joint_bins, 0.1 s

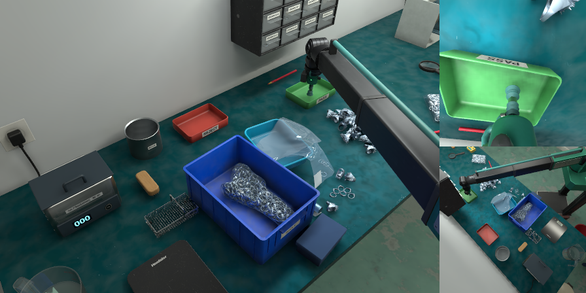R joints -14 84 299 299 0 -84 -56, 1092 254 24, 0 0 -100, -94 34 0, 0. Torso joints 579. Camera -62 425 798, 73 12 -68, 13 -99 -4

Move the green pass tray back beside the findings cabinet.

128 127 128 128 128 129 128 0 128
